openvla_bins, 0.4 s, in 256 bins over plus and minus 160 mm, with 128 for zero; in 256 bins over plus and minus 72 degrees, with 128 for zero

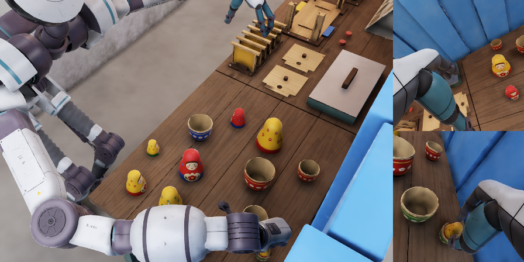R 201 328 1109, -1 64 77, 92 -29 25, 21, tips 22 27 154, 23 83 155, 9 55 83. L 174 -366 1344, 0 64 77, -88 -37 31, 119, tips 21 13 152, 30 -130 154, 6 -130 154. Camera 1135, 0 -64 -77

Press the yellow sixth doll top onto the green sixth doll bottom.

101 87 129 129 123 123 73 128 125 128 127 132 128 128 127 134 128 128 128 128 128 128 255 128 128 128 128 128 128 128 128 128
